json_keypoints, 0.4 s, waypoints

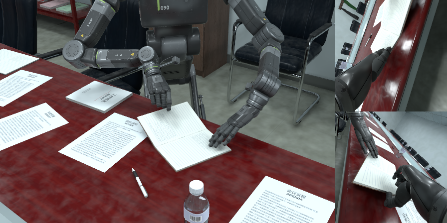R 457 -86 55, 33 7 -94, 93 17 34, 27, tips 15 18 107, 16 75 107, 6 44 74, -10 40 66, -21 39 60. L 607 149 -8, 25 5 -97, -15 99 1, 30, tips 56 -104 74, 26 -144 96, 4 -154 102, -18 -145 98, -39 -121 88. Camera 1675 -189 796, -85 7 -52, 11 99 -4
{"right": {"points": [416.7, -94.3, 167.7, 434.9, -90.1, 46.9, 478.4, -82.3, 62.9], "thumb": [15.4, 17.6, 106.5], "index": [16.3, 75.1, 107.3], "middle": [6.3, 44.0, 73.8], "ring": [-9.7, 39.8, 65.9], "little": [-20.9, 38.7, 59.7]}, "left": {"points": [577.5, 143.1, 108.5, 603.2, 173.6, -7.4, 610.8, 124.3, -7.9], "thumb": [55.8, -104.0, 74.0], "index": [26.5, -144.0, 96.3], "middle": [4.1, -153.6, 101.6], "ring": [-17.6, -144.9, 97.7], "little": [-39.4, -120.8, 88.0]}}

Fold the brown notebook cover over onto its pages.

{"right": {"points": [431.0, -82.9, 219.5, 478.1, -73.1, 107.2, 515.5, -66.6, 132.8], "thumb": [16.0, 18.2, 106.8], "index": [16.2, 75.3, 107.4], "middle": [6.3, 44.0, 74.6], "ring": [-9.7, 39.9, 65.8], "little": [-21.5, 38.4, 59.8]}, "left": {"points": [576.4, 139.6, 95.1, 601.1, 170.6, -19.4, 606.3, 136.3, -22.3], "thumb": [55.6, -104.1, 74.0], "index": [30.5, -136.0, 104.6], "middle": [7.0, -141.6, 113.6], "ring": [-17.6, -145.1, 97.6], "little": [-39.8, -122.3, 85.4]}}
